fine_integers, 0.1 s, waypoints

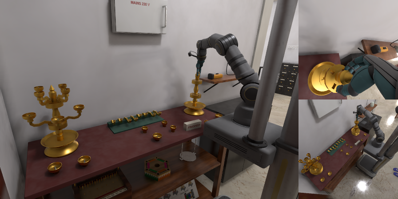R 529 -127 293, -19 27 -94, 55 -76 -33, 40, tips 13 13 105, 20 66 105, 5 66 105. Base. Camera -350 845 523, 80 -51 -32, -53 -85 1
52884,-12708,29293,-26798,-8699,1432,4032,1264,1267,10473,2026,6566,10539,519,6551,10524,0,0,0

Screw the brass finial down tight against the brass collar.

52849,-12752,29308,-24759,-14094,2333,4076,1282,1271,10475,2022,6565,10540,433,6582,10516,2,-77,0
